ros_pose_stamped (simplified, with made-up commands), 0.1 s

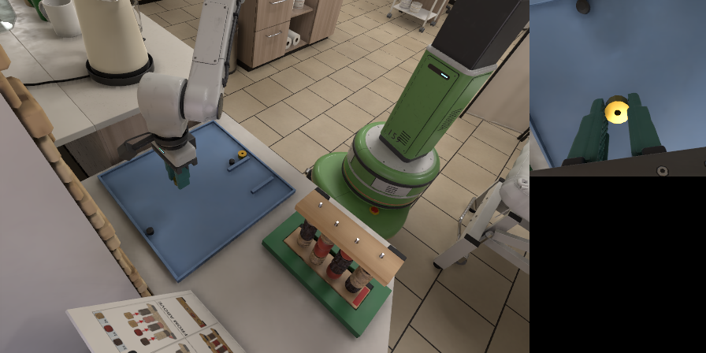R 926 53 821, 0 0 -100, 29 -96 0, 24. Base. Camera 1004 497 1366, -38 -52 -77, -88 47 11
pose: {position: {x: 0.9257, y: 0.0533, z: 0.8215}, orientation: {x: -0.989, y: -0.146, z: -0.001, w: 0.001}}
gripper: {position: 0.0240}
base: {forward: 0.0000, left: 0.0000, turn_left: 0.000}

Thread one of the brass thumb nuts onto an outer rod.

pose: {position: {x: 0.9020, y: 0.0887, z: 0.8500}, orientation: {x: -0.977, y: -0.213, z: -0.001, w: 0.001}}
gripper: {position: 0.0124}
base: {forward: 0.0002, left: 0.0001, turn_left: 0.000}
